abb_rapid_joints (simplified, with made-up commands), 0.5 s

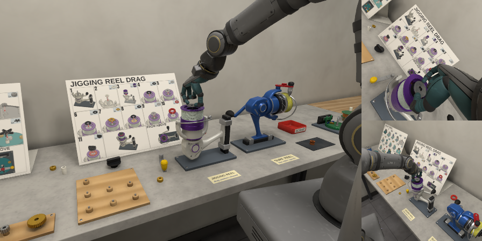R joints -31 5 -5 113 -5 24 8, 464 207 199, 0 0 -100, 92 38 0, 18, tips 14 17 91, 14 59 92, 5 36 57. Torso joints 528. Base. Camera -198 400 390, 92 -22 -33, -23 -97 -1
MoveAbsJ [-31.0,5.4,-4.9,113.3,-4.7,24.3,7.5], v10, fine, tool0;
g_MoveTo 17.9;
Set_thumb [13.6,17.2,90.6];
Set_index [13.9,58.9,91.9];
Set_middle [5.4,36.5,57.0];
Set_torso [528.3];
Set_base [0.0,0.0,0.0];

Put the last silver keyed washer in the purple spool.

MoveAbsJ [-30.8,5.8,-4.8,113.8,-4.5,23.4,7.1], v10, fine, tool0;
g_MoveTo 14.6;
Set_thumb [13.3,18.7,89.7];
Set_index [14.0,55.0,90.6];
Set_middle [5.4,36.5,56.9];
Set_base [-0.1,0.0,0.0];
